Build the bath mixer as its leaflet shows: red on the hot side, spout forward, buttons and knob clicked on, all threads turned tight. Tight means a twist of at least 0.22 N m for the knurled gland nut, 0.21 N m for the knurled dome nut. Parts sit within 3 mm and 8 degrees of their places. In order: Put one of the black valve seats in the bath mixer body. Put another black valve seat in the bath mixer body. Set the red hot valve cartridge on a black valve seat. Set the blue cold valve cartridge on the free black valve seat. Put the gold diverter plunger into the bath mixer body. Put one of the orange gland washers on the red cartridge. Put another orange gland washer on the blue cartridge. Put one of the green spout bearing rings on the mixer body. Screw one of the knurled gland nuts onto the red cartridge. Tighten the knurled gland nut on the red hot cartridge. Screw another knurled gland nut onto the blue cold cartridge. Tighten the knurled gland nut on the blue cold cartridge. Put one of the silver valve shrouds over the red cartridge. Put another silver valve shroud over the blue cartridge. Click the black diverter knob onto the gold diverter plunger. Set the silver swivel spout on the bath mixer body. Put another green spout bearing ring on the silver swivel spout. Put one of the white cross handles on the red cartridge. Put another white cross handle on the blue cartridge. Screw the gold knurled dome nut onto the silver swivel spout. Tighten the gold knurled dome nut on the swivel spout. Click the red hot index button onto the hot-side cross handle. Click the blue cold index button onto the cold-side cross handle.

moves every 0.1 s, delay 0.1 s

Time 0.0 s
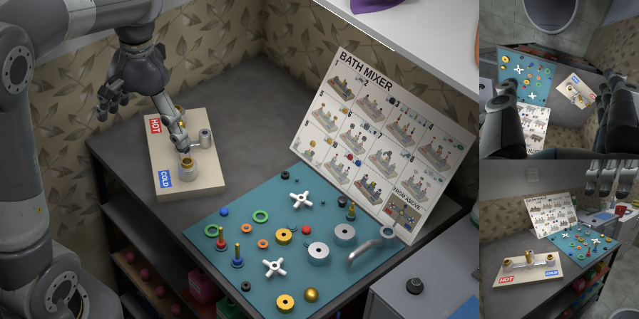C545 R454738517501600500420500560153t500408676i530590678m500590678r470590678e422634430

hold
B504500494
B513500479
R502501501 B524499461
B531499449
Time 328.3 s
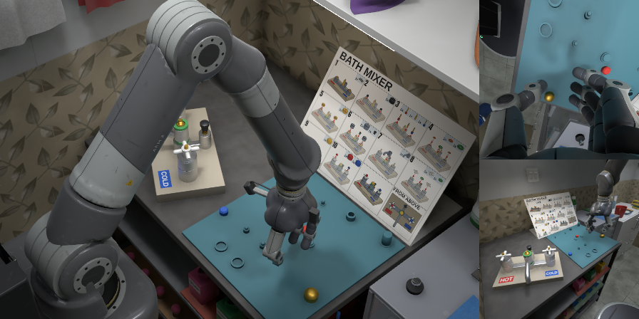C545 R527811496499600500553500585044t500466676i530533678m500532678r470532678e481656472

R527515466
R521513474
R513510484
R507506492
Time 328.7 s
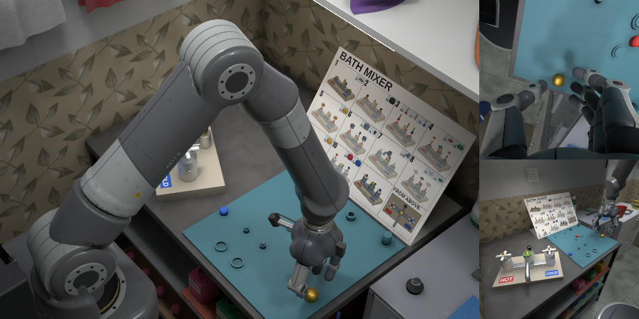C545 R538818482499600500553500585044t500466676i530533678m500532678r470532678e494662464

R503503496
hold
hold
hold
hold
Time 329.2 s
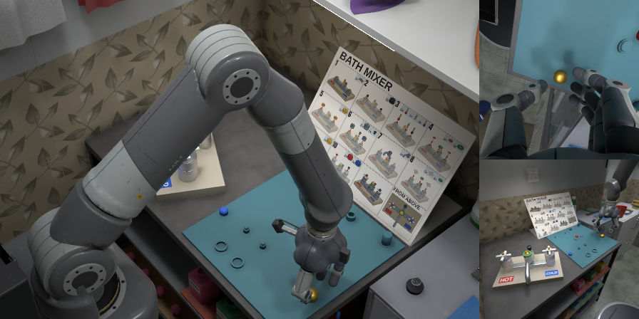C545 R539819480500600500553500585044t500466676i530533678m500532678r470532678e495663464

hold
hold
R499505501
R499510501
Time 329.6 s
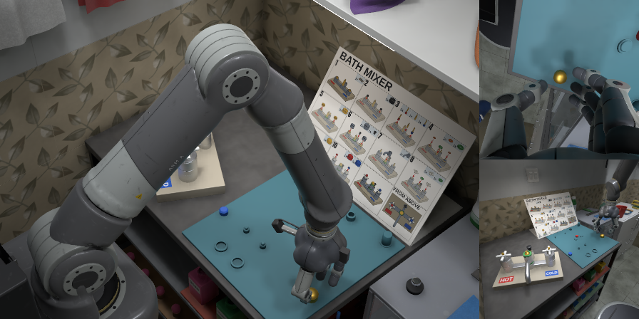C545 R539819481500600500553500585044t500466676i530533678m500532678r470532678e495662464

R499515501
R499517501
R499514501
R500509500
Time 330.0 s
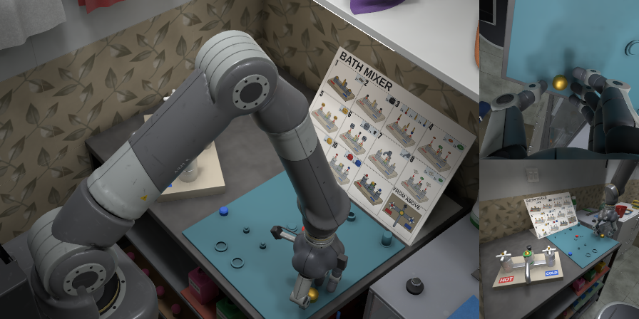C545 R538826481500600500553500585044t500466676i530533678m500532678r470532678e499668466

hold
hold
Rt500504500i500495500m500496500r500497500
Rt500512500i500487500m500488500r500489500
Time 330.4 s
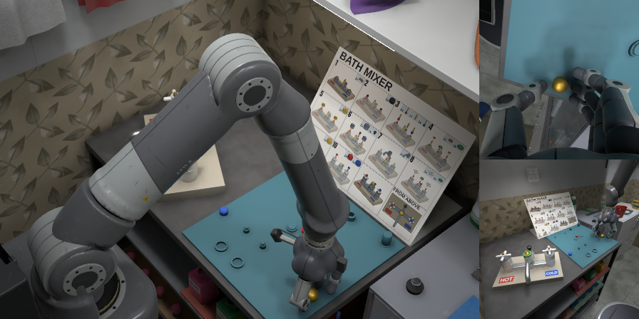C545 R539827481500600500553500585043t500466676i530533678m500532678r470532678e500668466

Rt500512500m500488500r500489500
Rt500506500i500494500m500495500r500490500
Rt500499499i500496499m500501499r500496500
Rt500503499i500498499m500496499r500501500
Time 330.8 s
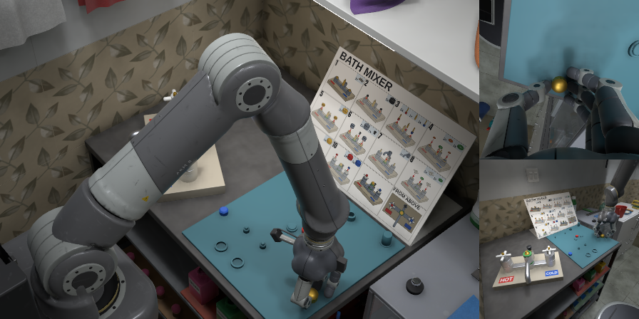C545 R539827481500600500553500585029t500473676i530521678m500525679r470521678e500668466

Rt500507498i500497499m500494499r500500499
Rt500511497i500496499m500492498r500498499
R500500500i500496499m500492498
R498495502m500491497
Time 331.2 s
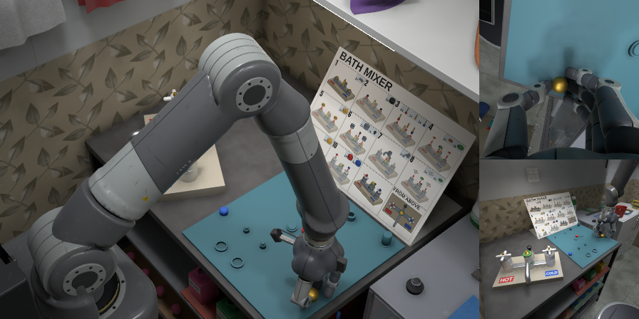C545 R539827481500600500553500585027t500476676i530518677m500526679r470520677e500668466

R496489507m500490497
R488483518500498500500m500489497r500499500
R479479530500496500500
R473478540499492500500e469485521
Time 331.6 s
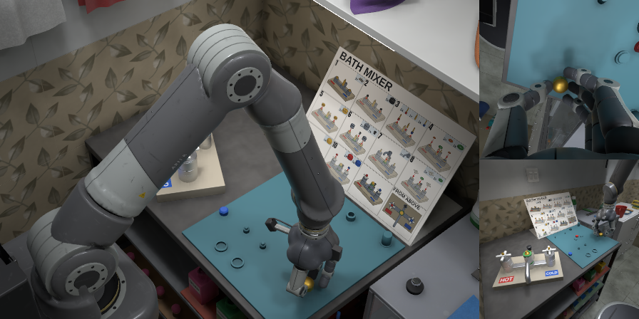C545 R533820489500600501550499587027t500476675i530516677m500527679r470518677e493663469

R469478545499488500500e467486521
R468478547500485500500e469487517
R468478547500482500500
R468479547500481500500
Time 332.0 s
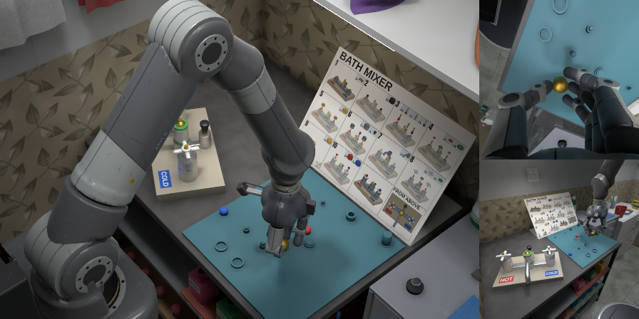C545 R520810509501600500529500596027t500476675i530516677m500527679r470518677e478657477

R467481548500481501500
R467481548500482501500
R468482548500482500500
R467482548500482500500
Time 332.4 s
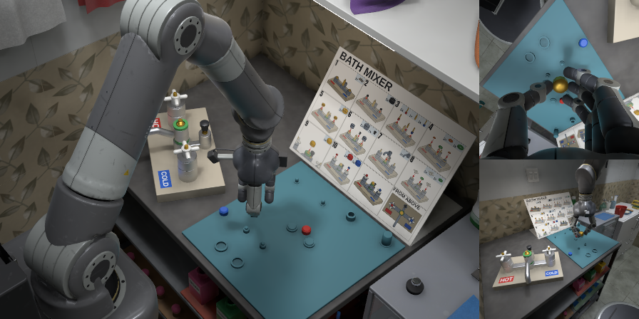C545 R507803528500600500505500600027t500476675i530516677m500527679r470518677e471655480

R467483548500481500500
R467484548500481501500
R466485548500482501500
R466486549501482500500
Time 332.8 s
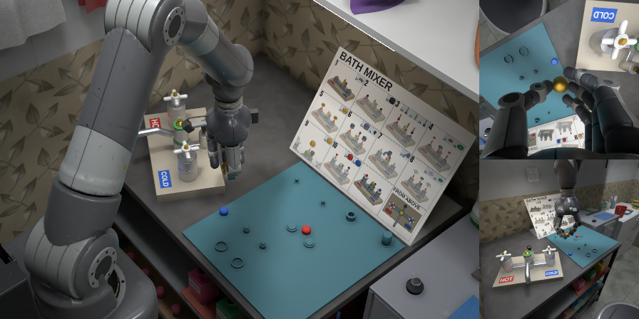C545 R492795550500600499476501597027t500476675i530516677m500527679r470518677e464655486

R466487550501482500500
R467489549500482500500
R467491548500482500500
R467495547501483501500
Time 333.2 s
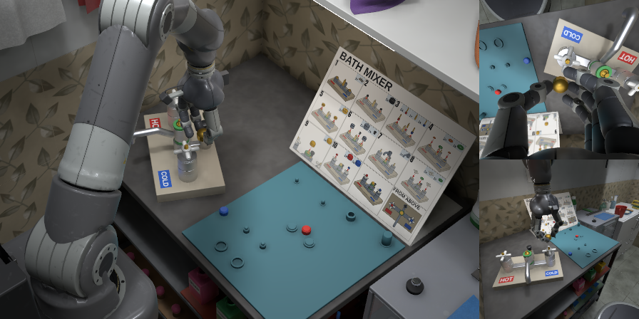C545 R477790572500600499450501586027t500476675i530516677m500527679r470518677e460660494

R470499543501485500500
R477505534501490500500
R483510525501495500500
R491512514
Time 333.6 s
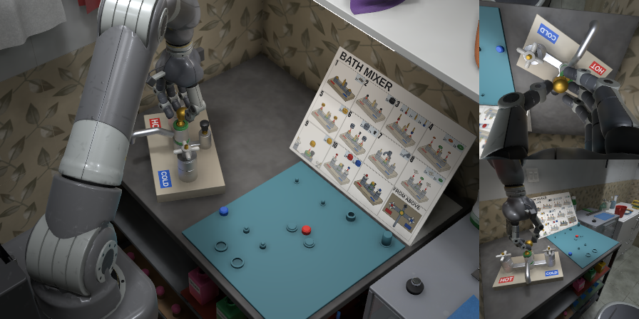C545 R464791590500600499434501575027t500476675i530516677m500527679r470518677e456671506

R496510505501499500500
R500505501
hold
hold
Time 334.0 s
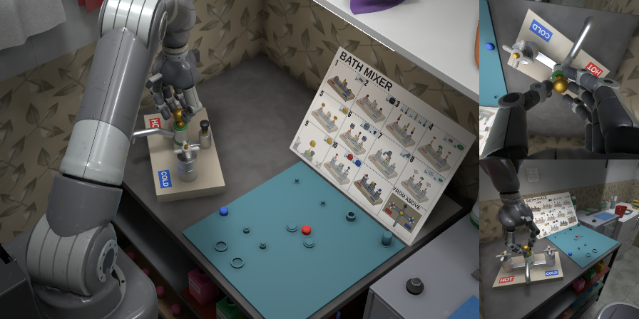C545 R464794592500600500433500574027t500476675i530516677m500527679r470518677e456673508

Rt500507498i500499500m500488497
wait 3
R500501500500500501500
R500503499502500502500
R501504498503500502500
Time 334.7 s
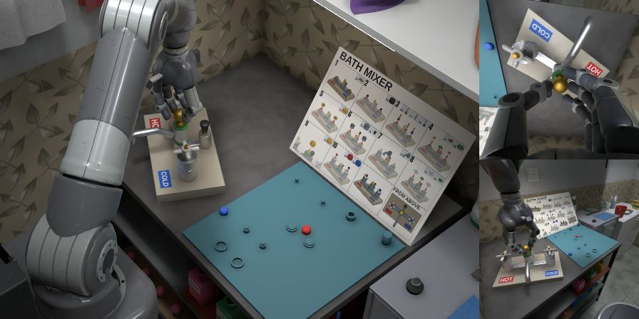C545 R464795592499600501433499574027t500476675i530515677m500527679r470518677e457673508

R502504498503500502500
R501505499502500502500
R501506500
R500506499
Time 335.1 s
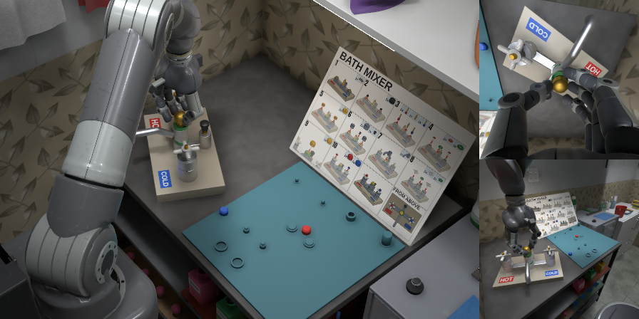C545 R464797592497600504433494574027t500476675i530515677m500527679r470518677e459673507

R500505499
R500503499
Rm500487496r500499500
hold
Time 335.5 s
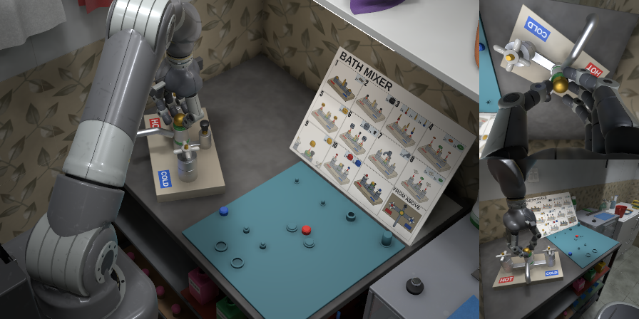C545 R464799592496600505433494574027t500477675i530515677m500527679r470518677e459674507

hold
R500501499500514500500
R499501499499528500500
R499501499498539500500e478499505
R499501500498548499500
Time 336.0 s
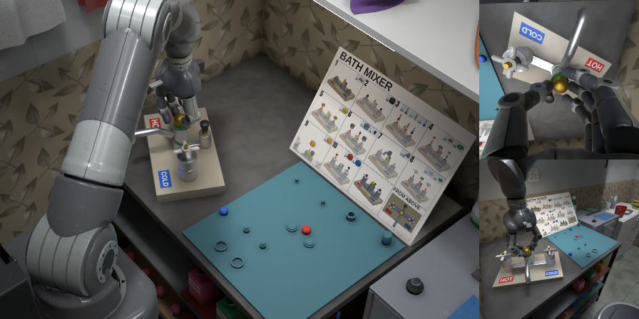C545 R464799592498600505457495590027t500477675i530515677m500527679r470517677e454673508

R498501500497551499500
R498500500497552500500
R498500501498552501500
R499500501499551501500
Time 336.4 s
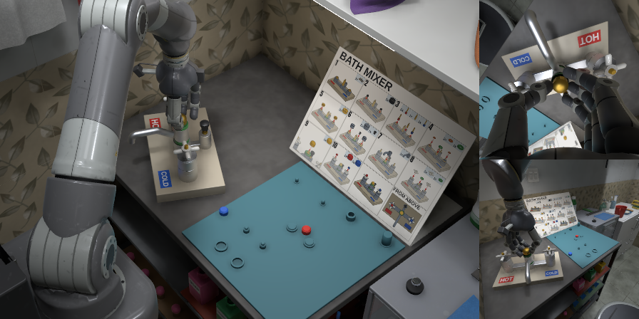C545 R463799591500600501533499594026t500477675i530515677m500526679r470517677e444674511

R499500502499551500500
R499500502499551500500
R499500502500551500500
R500500502500551500500
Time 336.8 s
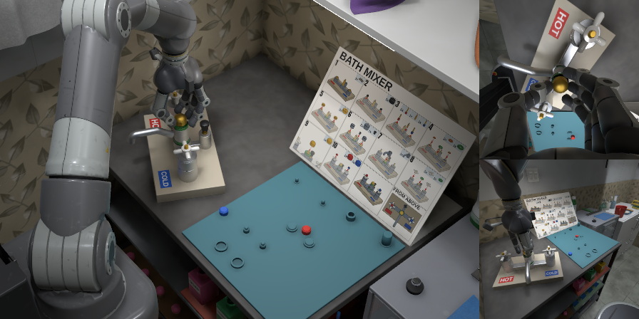C545 R463799592500600500586500551026t500476676i530515677m500526679r470517677e438676513

R500500502500550500500
R500500502500551500500
R500500501500551500500
R501499501500551499500
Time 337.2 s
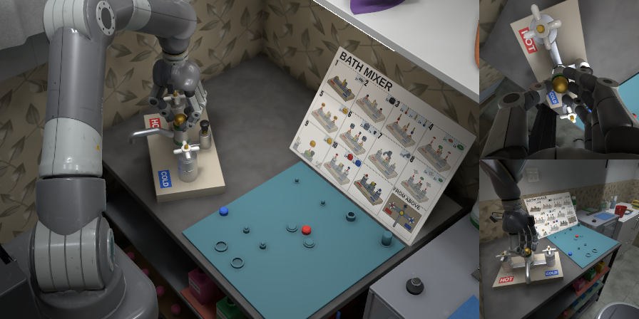C545 R463799592499600500594501465026t500476676i530515677m500526679r470517677e429679515

R501499501500551499500
R501499501500549500500
R501499501500542500500
R501499501500532500500
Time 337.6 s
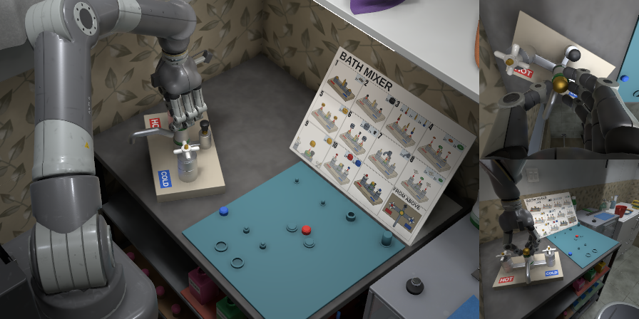C545 R463799593500600500551500414026t500476676i530515677m500526679r470517677e423681516

R500499500500518500500
hold
hold
R500500500t500505499m500490497
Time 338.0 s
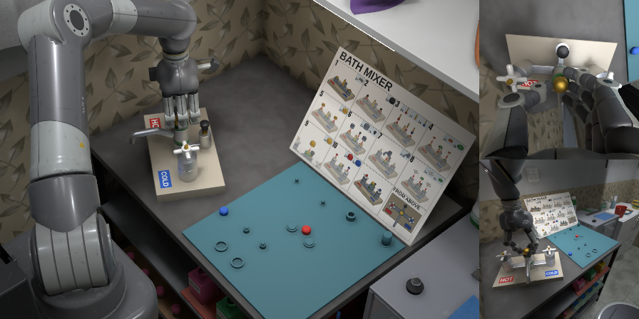C545 R463799593500600500522500402026t500477676i530515677m500526679r470517677e420683517

Rt500502500m500497499
Rt500499500i500501500m500501500r500501500
R500500500500497500500t500498500i500503500m500502500r500503500
R500500500500486500500t500496500i500504500m500503500r500504500
R500500499500472500500t500495500i500505500m500504500r500505500
